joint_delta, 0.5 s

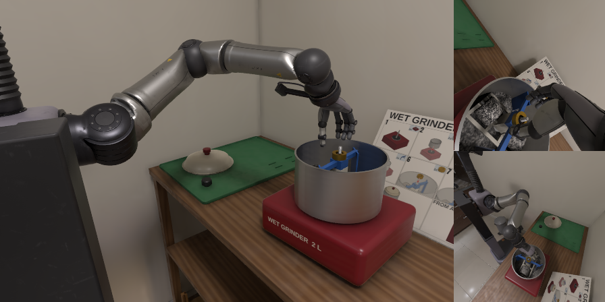R joints 127 45 -116 97 102 -77 -83, 15 -648 270, -2 -1 -100, 34 -94 0, 54, tips 13 6 105, 18 72 105, 4 73 106, -11 73 102. Torso joints 821. Base. Camera -568 -209 532, 89 -27 -38, -31 -95 -6

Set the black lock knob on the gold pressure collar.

R458349588627484412306501t499500500m500500500r500499500 B500500500
